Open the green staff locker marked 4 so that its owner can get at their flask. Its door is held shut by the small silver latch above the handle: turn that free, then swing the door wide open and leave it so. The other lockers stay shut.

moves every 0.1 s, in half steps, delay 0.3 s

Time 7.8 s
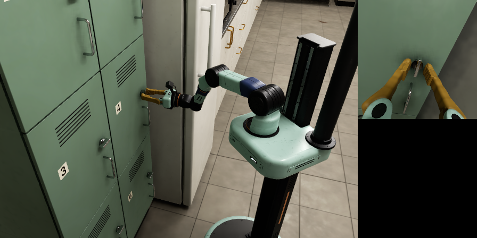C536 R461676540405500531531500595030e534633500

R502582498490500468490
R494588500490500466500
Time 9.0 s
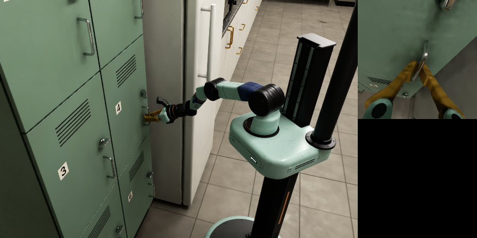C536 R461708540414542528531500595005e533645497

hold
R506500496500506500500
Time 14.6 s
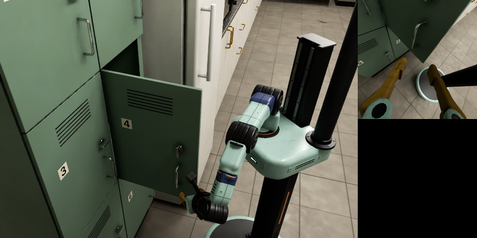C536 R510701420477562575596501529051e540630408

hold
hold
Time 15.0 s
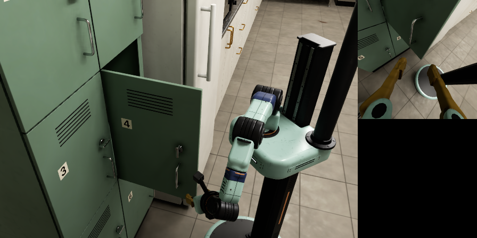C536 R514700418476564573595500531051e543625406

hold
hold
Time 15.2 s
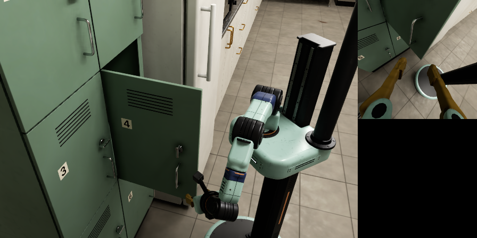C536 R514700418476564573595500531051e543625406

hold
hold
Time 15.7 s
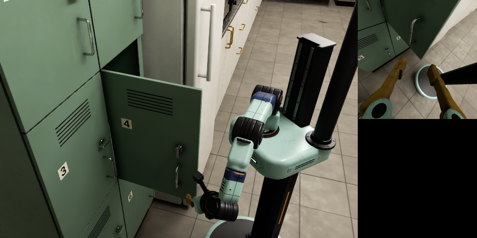C536 R514700418476564573595500531051e543625406

done
